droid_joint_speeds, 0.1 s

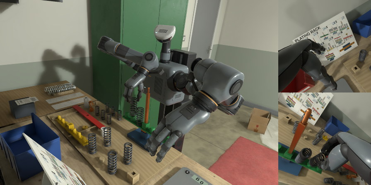R joints 115 32 -75 123 82 -94 116, 388 141 1104, 0 1 -100, 100 0 0, 28, tips 17 21 124, 25 66 125, 6 66 125, -14 42 56. L joints 36 88 -1 79 98 -85 6, 561 531 1173, 0 -26 -97, -100 1 0, 96, tips 17 13 122, 29 -106 123, 6 -107 125, -18 -107 121. Torso joints 617. Camera 898 806 1486, -59 -72 -38, -79 61 6

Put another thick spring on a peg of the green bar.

[0.00, -0.14, -0.11, -0.07, -0.02, -0.05, -0.01, 0.86, 0.000, 0.000, 0.000, 0.000, 0.000, 0.000, 0.000, 0.000, 0.000, 0.000, 0.000, 0.000, 0.02, -0.01, -0.01, -0.02, -0.01, 0.00, -0.01, 0.00, 0.000, 0.000, 0.000, 0.000, 0.000, 0.000, 0.000, 0.000, 0.000, 0.000, 0.000, 0.000, 0.000]
